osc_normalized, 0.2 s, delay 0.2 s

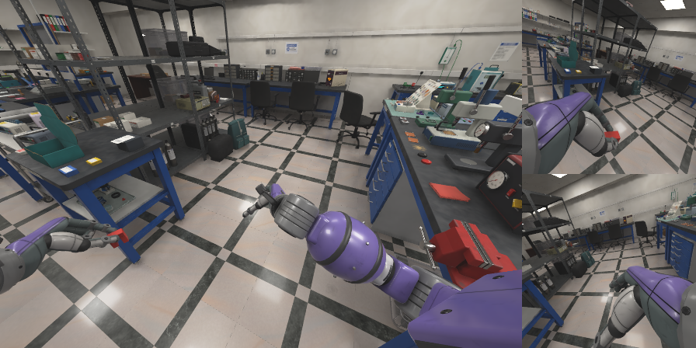R 512 -153 163, 55 49 -68, 67 -75 0, 96, tips 15 -12 123, 21 106 124, 4 106 125, -13 107 122. L 469 201 220, 28 -68 -68, -93 -38 0, 4, tips 15 -33 124, 16 -59 125, 7 -45 62, -10 -43 56. Base. Head -20 36. Camera 133 -31 553, 76 -28 -58, -34 -94 0

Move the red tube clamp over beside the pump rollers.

[0.000, 0.000, 0.000, 0.000, 0.000, 0.000, -1.00, 0.000, 0.000, 0.000, 0.000, 0.000, 0.000, 0.000, 0.000, 0.000, 0.000, 0.000, 0.000, 0.000, 0.000, 0.000, 0.000, 0.000, 0.000, 1.00, 0.000, 0.000, 0.000, 0.000, 0.000, 0.000, 0.000, 0.000, 0.000, 0.000, 0.000, 0.000, 0.154, 0.050, -0.027, 0.000, 0.000]
